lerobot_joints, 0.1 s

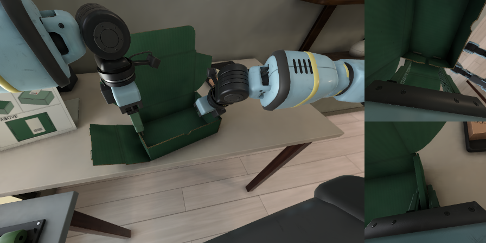R joints 131 50 -101 116 63 -69 61, 576 -211 20, 48 6 -87, 19 -98 4, 15. L joints 143 15 -97 88 106 -87 -8, 529 23 109, 1 -1 -100, -98 -18 -1, 70. Torso joints 254. Base. Head -17 48. Camera 234 -23 393, 64 -20 -74, -29 -96 0
{"right_j1.pos": 130.6, "right_j2.pos": 50.3, "right_j3.pos": -100.6, "right_j4.pos": 116.4, "right_j5.pos": 62.8, "right_j6.pos": -68.5, "right_j7.pos": 61.2, "right_grip.pos": 13, "left_j1.pos": 142.6, "left_j2.pos": 14.6, "left_j3.pos": -97.0, "left_j4.pos": 88.0, "left_j5.pos": 105.7, "left_j6.pos": -87.5, "left_j7.pos": -7.7, "left_grip.pos": 63, "t1.pos": 254.3, "forward.pos": 0.0, "left.pos": 0.0, "turn_left.pos": 0.0, "pan.pos": -17.1, "tilt.pos": 48.1}

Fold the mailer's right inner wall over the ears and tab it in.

{"right_j1.pos": 129.7, "right_j2.pos": 50.3, "right_j3.pos": -101.1, "right_j4.pos": 116.5, "right_j5.pos": 60.4, "right_j6.pos": -67.6, "right_j7.pos": 62.3, "right_grip.pos": 13, "left_j1.pos": 145.2, "left_j2.pos": 16.8, "left_j3.pos": -95.3, "left_j4.pos": 88.7, "left_j5.pos": 107.4, "left_j6.pos": -90.1, "left_j7.pos": -2.2, "left_grip.pos": 47, "t1.pos": 254.4, "forward.pos": 0.1, "left.pos": 0.0, "turn_left.pos": 0.0, "pan.pos": -17.1, "tilt.pos": 47.9}
